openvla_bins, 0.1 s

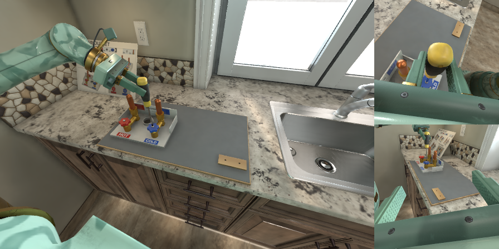R 376 104 187, -77 -39 51, 59 -74 33, 110. L -139 -114 442, 80 44 40, -2 69 -73, 32. Base. Camera 470, 0 -72 -69

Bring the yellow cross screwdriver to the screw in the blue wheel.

128 128 128 128 128 128 255 128 128 128 128 136 135 0 128 128 128
